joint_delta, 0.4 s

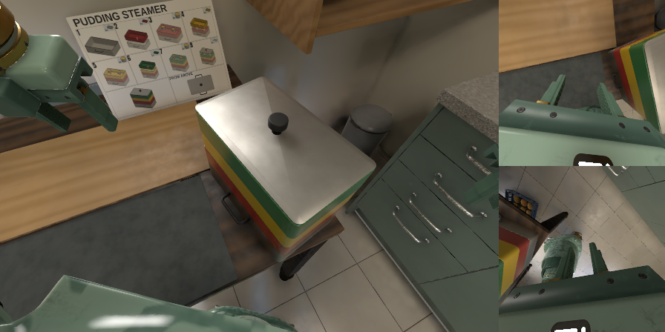R joints 110 73 -96 125 133 -113 90, 397 -320 985, -1 0 -100, -1 -100 0, 28. L joints 134 76 -94 143 146 -121 120, 340 295 1081, 24 5 -97, 20 -98 0, 60. Torso joints 282. Base. Head 12 55. Camera 160 15 1306, 56 12 -82, 21 -98 0

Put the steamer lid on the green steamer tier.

R500500500500500499501500 L506602511510523444427500 E501500
